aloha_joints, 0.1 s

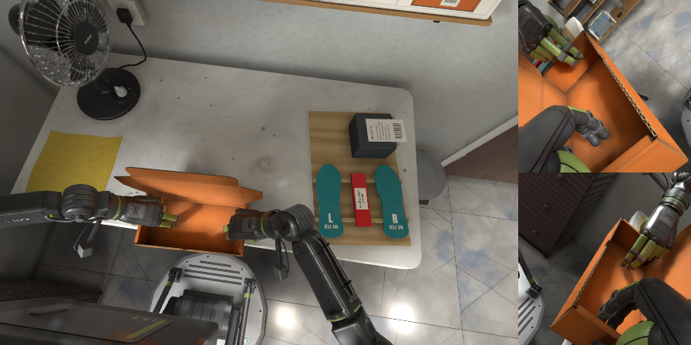R joints -3 40 -25 118 68 -73 -60, 270 -138 42, 1 6 -100, -4 100 6, 12, tips 15 38 123, 24 66 124, 6 66 124, -10 43 57, -22 41 52. L joints 36 55 -83 118 -124 34 150, 285 108 17, 13 -2 -99, -3 100 -2, 72, tips 14 -2 125, 23 -89 125, 7 -89 125, -10 -41 63, -22 -39 57. Torso joints 454. Base. Camera 173 -187 809, 35 4 -94, 14 -99 1
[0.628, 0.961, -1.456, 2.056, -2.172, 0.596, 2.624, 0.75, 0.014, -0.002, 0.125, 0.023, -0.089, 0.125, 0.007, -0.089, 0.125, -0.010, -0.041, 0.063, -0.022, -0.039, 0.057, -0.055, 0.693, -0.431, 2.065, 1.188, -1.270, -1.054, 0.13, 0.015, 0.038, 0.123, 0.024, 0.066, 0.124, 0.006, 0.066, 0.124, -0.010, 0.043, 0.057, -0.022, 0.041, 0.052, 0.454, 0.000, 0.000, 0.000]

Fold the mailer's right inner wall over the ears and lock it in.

[0.617, 0.941, -1.457, 2.042, -2.222, 0.629, 2.655, 0.73, 0.015, -0.004, 0.125, 0.024, -0.089, 0.126, 0.007, -0.089, 0.125, -0.010, -0.041, 0.063, -0.021, -0.039, 0.057, -0.071, 0.699, -0.409, 2.054, 1.246, -1.247, -1.095, 0.01, 0.021, 0.078, 0.097, 0.021, 0.047, 0.118, 0.005, 0.050, 0.117, -0.010, 0.043, 0.057, -0.021, 0.041, 0.052, 0.454, 0.000, 0.000, 0.000]
